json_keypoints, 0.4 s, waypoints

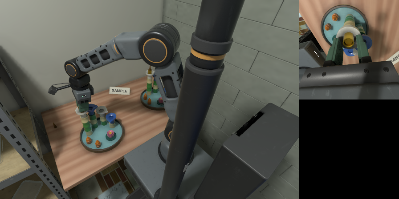R 418 249 202, 2 14 -99, 100 -8 1, 31. Base. Camera -175 357 704, 59 -48 -65, -61 -79 4
{"arm": {"points": [416.0, 233.0, 321.1, 392.9, 251.6, 202.1, 443.8, 247.4, 202.5]}, "base": [0.0, 0.0, 0.000]}

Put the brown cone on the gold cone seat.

{"arm": {"points": [416.7, 234.3, 342.3, 396.3, 252.8, 223.3, 442.3, 248.6, 223.7]}}
